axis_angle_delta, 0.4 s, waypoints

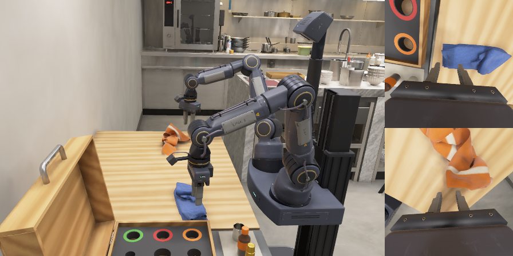R 443 -349 952, 2 -3 -100, 71 -71 3, 34. L 459 343 933, 1 -4 -100, 14 -99 4, 44. Base. Camera 556 1242 1485, -8 -94 -33, -100 7 3

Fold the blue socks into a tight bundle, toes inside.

right position: 0.0 0.0 0.0
left position: -0.4 0.6 -6.7
base: 0.0 0.0 0.0
